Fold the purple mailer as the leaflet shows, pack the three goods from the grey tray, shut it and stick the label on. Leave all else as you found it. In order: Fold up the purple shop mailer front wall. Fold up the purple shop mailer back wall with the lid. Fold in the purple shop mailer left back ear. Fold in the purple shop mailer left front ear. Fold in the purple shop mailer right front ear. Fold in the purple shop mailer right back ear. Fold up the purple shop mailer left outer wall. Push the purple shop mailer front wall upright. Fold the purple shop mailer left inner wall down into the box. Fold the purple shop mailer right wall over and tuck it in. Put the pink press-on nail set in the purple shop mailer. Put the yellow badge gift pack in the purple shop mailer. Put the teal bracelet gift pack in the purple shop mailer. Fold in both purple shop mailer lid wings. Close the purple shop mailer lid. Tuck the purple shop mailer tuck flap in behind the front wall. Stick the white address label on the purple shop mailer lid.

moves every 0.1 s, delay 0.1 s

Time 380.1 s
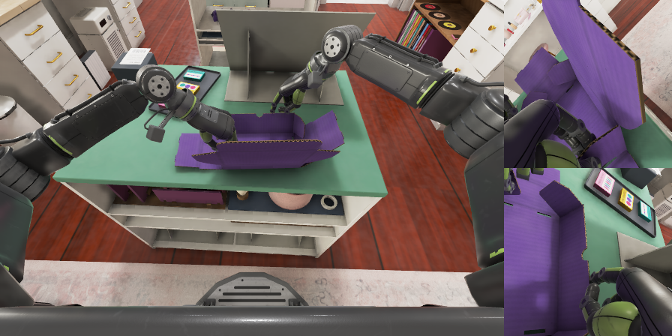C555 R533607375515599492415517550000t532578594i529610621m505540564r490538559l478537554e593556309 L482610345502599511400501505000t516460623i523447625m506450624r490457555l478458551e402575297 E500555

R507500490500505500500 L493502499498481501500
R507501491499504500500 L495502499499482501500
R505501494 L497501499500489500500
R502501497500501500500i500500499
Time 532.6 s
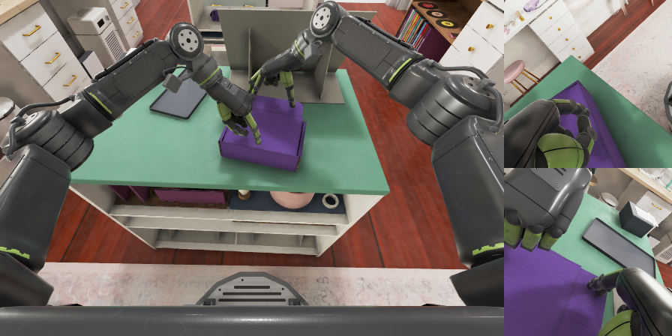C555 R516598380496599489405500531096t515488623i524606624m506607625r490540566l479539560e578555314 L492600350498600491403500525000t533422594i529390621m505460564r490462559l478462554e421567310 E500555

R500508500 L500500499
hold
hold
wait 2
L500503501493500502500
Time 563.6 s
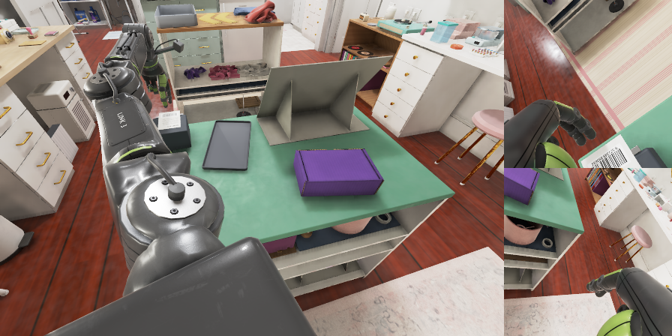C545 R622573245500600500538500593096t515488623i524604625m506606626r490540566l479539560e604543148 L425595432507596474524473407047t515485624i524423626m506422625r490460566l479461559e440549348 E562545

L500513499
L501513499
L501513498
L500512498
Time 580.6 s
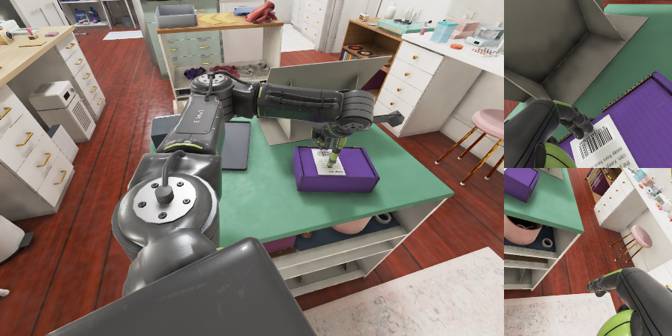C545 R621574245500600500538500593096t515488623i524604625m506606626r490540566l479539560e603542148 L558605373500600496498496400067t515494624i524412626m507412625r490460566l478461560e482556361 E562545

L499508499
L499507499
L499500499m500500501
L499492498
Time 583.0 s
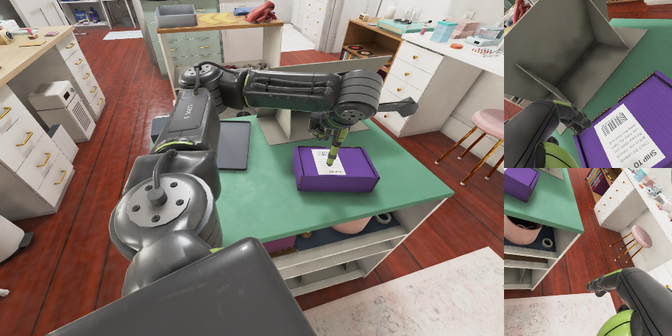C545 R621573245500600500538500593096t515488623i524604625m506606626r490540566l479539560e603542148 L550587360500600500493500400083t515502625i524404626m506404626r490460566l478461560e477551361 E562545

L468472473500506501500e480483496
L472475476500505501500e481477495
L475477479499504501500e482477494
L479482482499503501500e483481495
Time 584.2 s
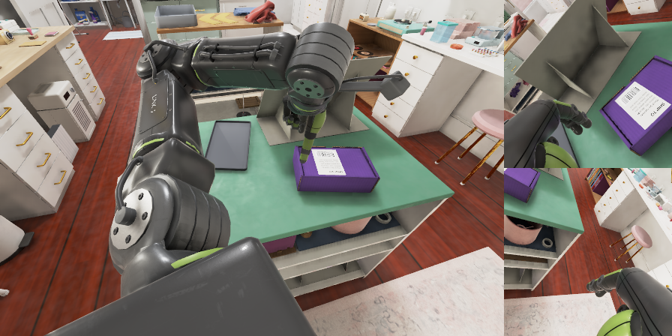C545 R621574245500600500538500593096t515488623i524604625m506606626r490540566l479539560e603542148 L531570344500600500480500402083t515502625i524404626m506404626r490460566l478461560e463541358 E562545

hold
hold
hold
hold
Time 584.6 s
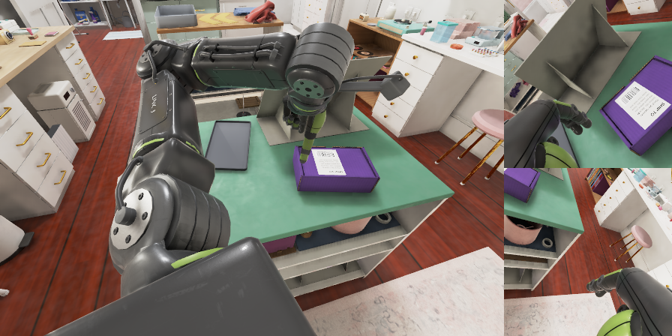C545 R621574245500600500538500593096t515488623i524604625m506606626r490540566l479539560e603542148 L531570344500600500480500402083t515502625i524404626m506404626r490460566l478461560e463541358 E562545

hold
hold
hold
hold
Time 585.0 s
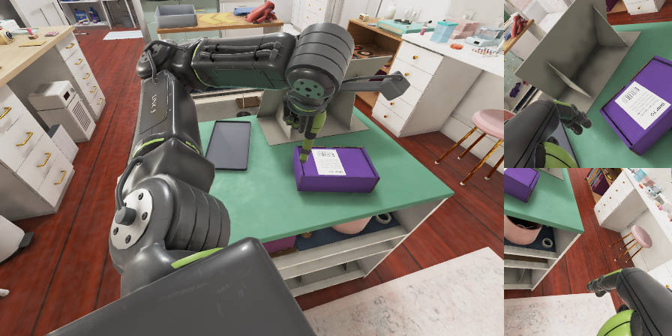C545 R621574245500600500538500593096t515488623i524604625m506606626r490540566l479539560e603542148 L531570344500600500480500402083t515502625i524404626m506404626r490460566l478461560e463541358 E562545

done
